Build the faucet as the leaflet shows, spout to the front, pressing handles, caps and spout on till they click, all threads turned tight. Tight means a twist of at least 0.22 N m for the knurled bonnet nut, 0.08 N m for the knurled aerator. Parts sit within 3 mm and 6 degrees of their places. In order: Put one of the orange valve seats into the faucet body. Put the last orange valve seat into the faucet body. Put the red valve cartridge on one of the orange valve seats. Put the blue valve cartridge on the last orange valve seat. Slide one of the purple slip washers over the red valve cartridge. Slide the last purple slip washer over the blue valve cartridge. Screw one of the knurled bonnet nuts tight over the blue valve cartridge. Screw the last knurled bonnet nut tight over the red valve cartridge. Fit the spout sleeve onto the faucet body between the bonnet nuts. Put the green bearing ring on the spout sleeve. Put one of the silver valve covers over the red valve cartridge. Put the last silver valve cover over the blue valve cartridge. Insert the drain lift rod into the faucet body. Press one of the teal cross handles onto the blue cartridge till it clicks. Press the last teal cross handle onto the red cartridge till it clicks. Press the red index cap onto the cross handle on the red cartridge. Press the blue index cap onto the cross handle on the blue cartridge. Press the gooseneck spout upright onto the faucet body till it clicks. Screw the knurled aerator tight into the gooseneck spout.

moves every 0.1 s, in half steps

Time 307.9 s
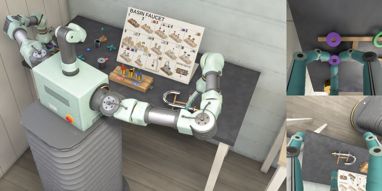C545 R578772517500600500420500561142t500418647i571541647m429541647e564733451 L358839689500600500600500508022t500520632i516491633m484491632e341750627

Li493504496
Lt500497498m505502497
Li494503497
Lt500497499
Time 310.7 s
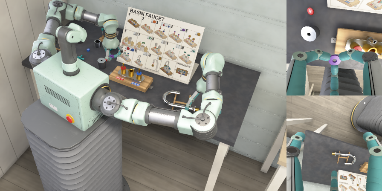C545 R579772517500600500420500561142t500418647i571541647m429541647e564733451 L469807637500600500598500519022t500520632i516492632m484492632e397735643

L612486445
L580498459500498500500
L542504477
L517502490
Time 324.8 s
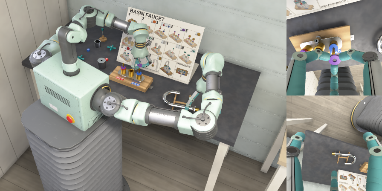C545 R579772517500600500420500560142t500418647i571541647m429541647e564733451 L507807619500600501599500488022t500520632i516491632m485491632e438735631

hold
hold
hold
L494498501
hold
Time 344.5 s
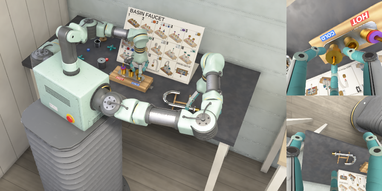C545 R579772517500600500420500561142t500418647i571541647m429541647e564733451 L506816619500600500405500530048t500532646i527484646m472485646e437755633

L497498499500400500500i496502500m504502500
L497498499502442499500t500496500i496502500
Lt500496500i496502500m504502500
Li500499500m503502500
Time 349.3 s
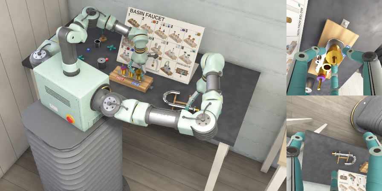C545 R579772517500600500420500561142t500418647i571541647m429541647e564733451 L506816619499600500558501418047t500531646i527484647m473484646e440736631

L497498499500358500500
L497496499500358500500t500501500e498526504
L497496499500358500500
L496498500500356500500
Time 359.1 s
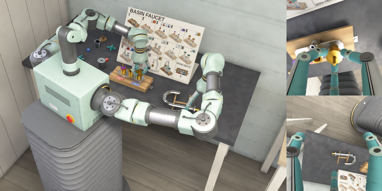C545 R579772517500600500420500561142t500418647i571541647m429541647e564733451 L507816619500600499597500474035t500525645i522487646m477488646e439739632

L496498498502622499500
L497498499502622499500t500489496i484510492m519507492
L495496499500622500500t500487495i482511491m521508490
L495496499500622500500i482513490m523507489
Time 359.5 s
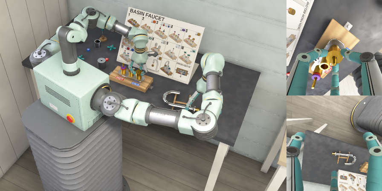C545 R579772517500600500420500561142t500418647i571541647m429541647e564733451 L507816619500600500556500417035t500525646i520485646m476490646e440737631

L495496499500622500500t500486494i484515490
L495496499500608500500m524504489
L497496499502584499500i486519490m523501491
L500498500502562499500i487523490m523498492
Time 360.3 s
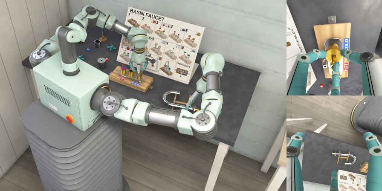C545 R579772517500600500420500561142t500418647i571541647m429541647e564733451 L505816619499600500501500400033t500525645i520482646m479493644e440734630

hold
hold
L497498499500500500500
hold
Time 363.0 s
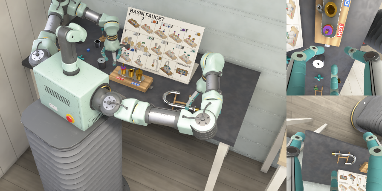C545 R579772517500600500420500560142t500418647i571541647m429541647e564733451 L465805630500600500528500404056t500536647i531482647m469482646e402725640

L341516541500470500500
L341516541499468503500
L341518541499468503500
L341516541501470502500
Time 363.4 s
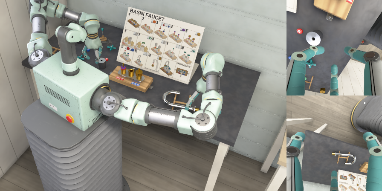C545 R579772517500600500420500561142t500418647i571541647m429541647e564733451 L438808638500600500545500411056t500536647i531482647m469482646e374728639

L341516541500470500500
L341516541500470500500e349548441
L341518541500470500500e357558431
L341518541501470502500e373568427
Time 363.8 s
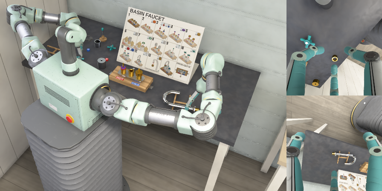C545 R579772517500600500420500561142t500418647i571541647m429541647e564733451 L411811645501600500560499420056t500536647i531482647m469482646e347736629

L341516541501470502500
L341516541499470503500
L341516541501470502500
L342516540501470502500
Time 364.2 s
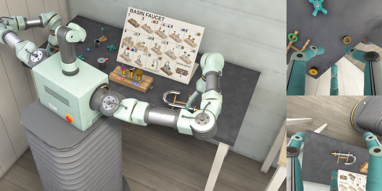C545 R578772517500600500420500561142t500418647i571541647m429541647e564733451 L384814653500600500574500432056t500536647i531482647m469482646e328747615

L342516540501468502500
L342516540500468500500e455540436
L341516541500470500500
L346516538500470500500
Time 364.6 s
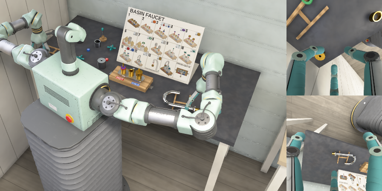C545 R578772517500600500420500561142t500418647i571541647m429541647e564733451 L357817660501600500585499447056t500536647i531482647m469482646e318754602

L370512531501476502500
L402508523501482502500
L445502514501490502500
L475500505
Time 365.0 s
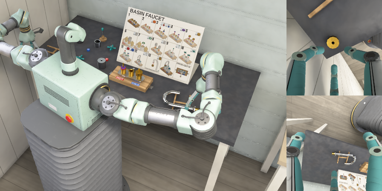C545 R578772517500600500420500561142t500418647i571541647m429541647e564733452 L341819664501600500590499456056t500536647i531482647m469482646e316755598

L494498501501498502500
hold
hold
hold
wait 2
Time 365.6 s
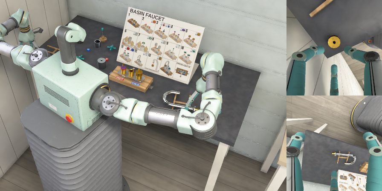C545 R578772517500600500420500561142t500418647i571541647m429541647e564733452 L341819664500600500590500456056t500536647i531482647m469482646e316755598

L502496496
hold
hold
hold
L509512504
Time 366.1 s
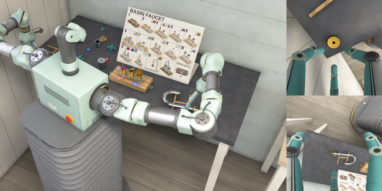C545 R578772517500600500420500561142t500418647i571541647m429541647e564733451 L341819664500600500590500456056t500536647i531482647m469482646e316755598

L515526510
L519542512
L513550511500498500500t500497500i498501500m502501501
L509554507t500496499i494504498m505503499
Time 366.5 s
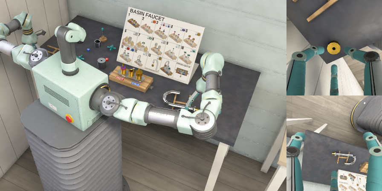C545 R578772517500600500420500561142t500418647i571541647m429541647e564733451 L344825666500600500590500456055t500535647i531482647m469482646e318754602

L503550501t500498500i498501500m502501500
L501538497t500495499i494504498m506504498
L498526497t500500501i502499501m499500501
L499514498
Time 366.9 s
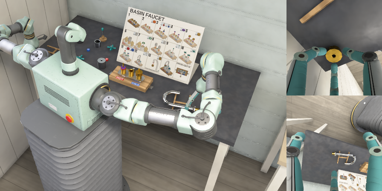C545 R578772517500600500420500561142t500418647i571541647m429541647e564733451 L345833666500600500590500457045t500531646i526485646m474485646e319754604

hold
Lt500501500
Lt500495500i496502500m504502500
Lt500494500m505503500
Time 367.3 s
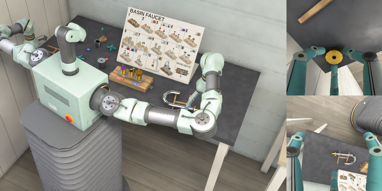C545 R578772517500600500420500561142t500418647i571541647m429541647e564733451 L344834667500600500590500457049t500532647i528484647m472484647e319754604

Li495503500
Lt500495500i496503500m505503500
Lt500498500i495503500m505502500
Lt500494498i493504497m507504497
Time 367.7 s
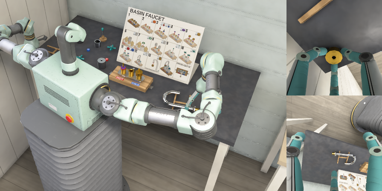C545 R578772517500600500420500561142t500418647i571541647m429541647e564733451 L344834667500600500590500457039t500527647i524486647m476487647e319754604

Lt500489495i486508493m514508493
Lt500487494i484509492m515509492
hold
hold
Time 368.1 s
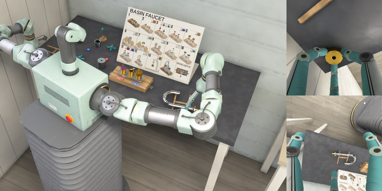C545 R578772517500600500420500561142t500418647i571541647m429541647e564733451 L344834667500600500590500457036t500525646i523487646m478487646e319754604

L501466497
L509442495500496500500
L547434486500468500500
L591448474500436500500t500487495i484509493m515509493
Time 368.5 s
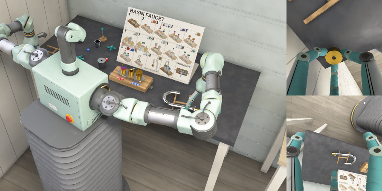C545 R578772517500600500420500561142t500418647i571541647m429541647e564733451 L347828666500600500592500462036t500525646i523487646m478487646e318754603

L627460467500410500500t500485494i482510491m517511491
L641466463500402500500t500483493i479512489m520512489
L643466462500398500500
L642468460500398500500
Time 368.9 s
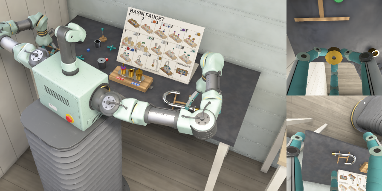C545 R579772517500600500420500561142t500418647i571541647m429541647e564733452 L369822660500600500599500514035t500525646i523487646m478487646e323751609

L640468458499396498500m520512490
L642468460499396498500
L643466459499394498500e577478575
L648466459499392498500e591490579
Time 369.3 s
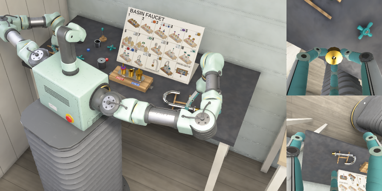C545 R578772517500600500420500561142t500418647i571541647m429541647e564733451 L394816654500600500573500568035t500525646i523487646m478487646e333745620

L654466458499390498500e601494577
L656466457499388498500e618488577
L656466457499386498500e632490573
L656466457500386500500
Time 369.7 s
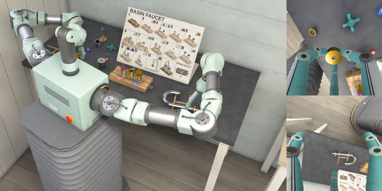C545 R579772517500600500420500561142t500418647i571541647m429541647e564733451 L420811647500600500517500599035t500525646i523487646m478487646e352744633

L656464457500386500500
L654464458500388500500
L654464458499386498500
L654466458501386497500
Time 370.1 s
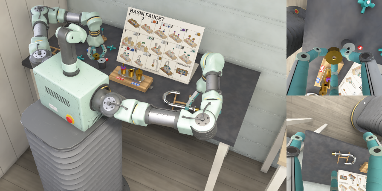C545 R579772517500600500420500560142t500418647i571541647m429541647e564733451 L447805640499600500452500588035t500525646i523487646m478487646e377743642

L654466458501386497500
L654468458500388500500
L642476460500400500500
L613490468499422498500
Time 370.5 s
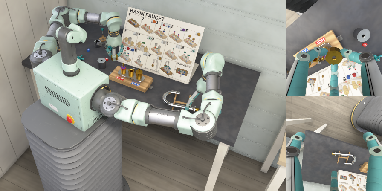C545 R579772517500600500420500561142t500418647i571541647m429541647e564733451 L474800633499600500409499541035t500525646i523487646m478487646e404744643

L574502479501450497500
L535504489501474497500
Lm519513490
hold
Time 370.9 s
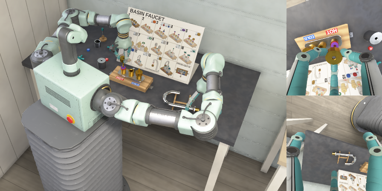C545 R579772517500600500420500561142t500418647i571541647m429541647e564733451 L484801630500600500402500519035t500525646i523487646m478487646e414746641

hold
hold
hold
hold
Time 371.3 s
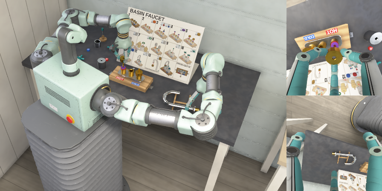C545 R579772517500600500420500561142t500418647i571541647m429541647e564733451 L484801630500600500402500519035t500525646i523487646m478488646e414746641

L496498500
L492498502
hold
hold
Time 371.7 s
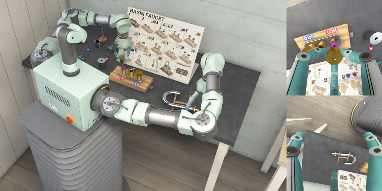C545 R579772517500600500420500561142t500418647i571541647m429541647e564733451 L483801631500600500402500519035t500525646i523487646m478488646e413746641

hold
hold
L497512499
L497526499
L496540498498500501500
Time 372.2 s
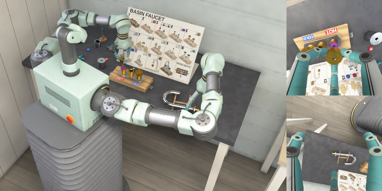C545 R579772517500600500420500561142t500418647i571541647m429541647e564733451 L483803631500600500402500519035t500525646i523487646m478488646e413748642

L496546498
L497540499500500500500t500488495i486508493m513509494
L497530499
L497516499i486508494
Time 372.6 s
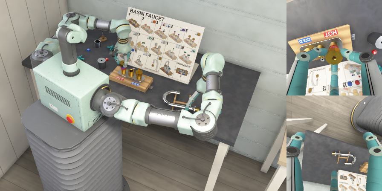C545 R579772517500600500420500561142t500418647i571541647m429541647e564733451 L483810631500600500402500519036t500525646i523487646m478488646e414752641

hold
hold
hold
L497510499
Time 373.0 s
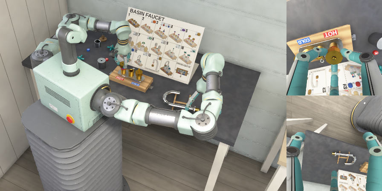C545 R579772517500600500420500561142t500418647i571541647m429541647e564733451 L483812631500600500402500519036t500526646i523487646m478488646e413753641

L497520499
L497526499
L497520499500508500500
L497512499500548500500
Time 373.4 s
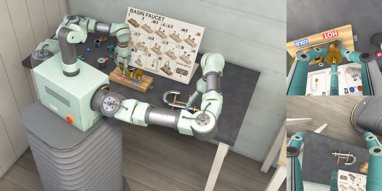C545 R579772517500600500420500561142t500418647i571541647m429541647e564733451 L483816630500600500402500522036t500525646i523486646m477487646e413756641

L497502499500592500500
L497500499500626500500t500488495i485510493m515510493
L497500499500638500500t500489496i486509494m514510494
L497500499500642500500
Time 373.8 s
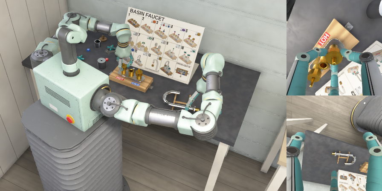C545 R579772517500600500420500561142t500418647i571541647m429541647e564733451 L483816631499600500440500580036t500525646i522486646m477488646e414752641

L496498500499644498500t500487495i484510493m517510492
L496500500499644498500t500488496i487509494m515509494
L496500500500644500500t500487495i485511493m517510492
L497500499500644500500t500485494i483512491m519511490
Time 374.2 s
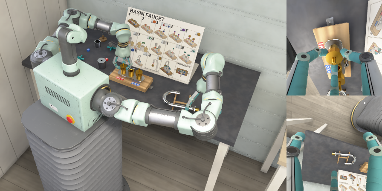C545 R579772517500600500420500561142t500418647i571541647m429541647e564733451 L483816631500600500521500598036t500525646i522486646m477488646e414746641

L497498499500644500500t500483493i481513490m522512489
L497498499500644500500
L495498499500644500500
L495498499500644500500
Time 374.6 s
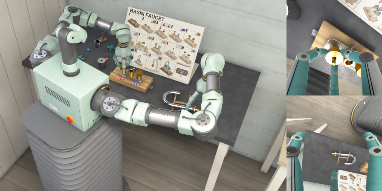C545 R579772517500600500420500561142t500418647i571541647m429541647e564733451 L484816631500600500587500549035t500525646i522487646m477488646e415742641

L495498499500644500500
L496498500500644500500
L496498500500644500500
L496498500500644500500
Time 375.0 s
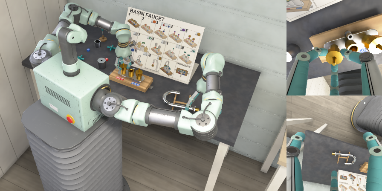C545 R579772517500600500420500561142t500418647i571541647m429541647e564733451 L484816630500600500594500467035t500525646i522487646m477488646e416738640

L496498500500644500500
L496498500500644500500
L496498500500644500500
L496498500500644500500
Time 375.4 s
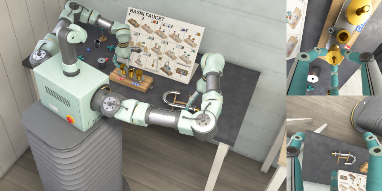C545 R579772517500600500420500561142t500418647i571541647m429541647e564733451 L484816630500600500538500407035t500525646i523487646m478488646e417735640

L496498500500644500500
L496498500502644499500
L496498500502644499500
L496498500502644499500
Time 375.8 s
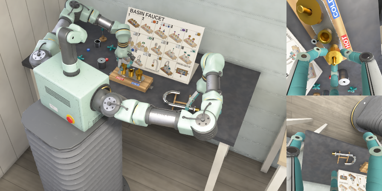C545 R579772517500600500420500561142t500418647i571541647m429541647e564733451 L483816630500600500455500411035t500525646i523487646m478487646e417732639

L496498500500638500500t500487495i485509493m515510493
L496498500500602500500t500496498i495503498m505504498
L497498499500550500500t500501500i501500500m499500500
L497496499500478500500t500502500i501499500m498499500
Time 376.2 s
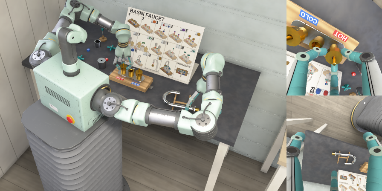C545 R579772517500600500420500561142t500418647i571541647m429541647e564733451 L483816630500600500416500445039t500527646i524486646m477487646e418730639

L497496499500416500500t500503500i502499500m497499500
L497496499500376500500t500503500i502499500m497499500
L499496498500362500500
L499496498500358500500
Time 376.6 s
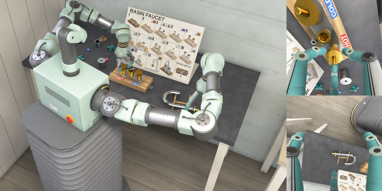C545 R579772517500600500420500560142t500418647i571541647m429541647e564733451 L483816630500600500470499405044t500530646i526485646m474485646e418732639

L497496499500358500500t500501500m499499500
L497498499500358500500t500502500i501499500
L497498499500358500500m499499500
L497498499500356500500
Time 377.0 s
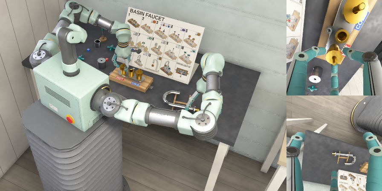C545 R579772517500600500420500561142t500418647i571541647m429541647e564733451 L484816630500600500551500414047t500532646i527485646m473485647e417734640

L497498499500356500500
L497498499500356500500
L497498499500358500500
L497498499500358500500
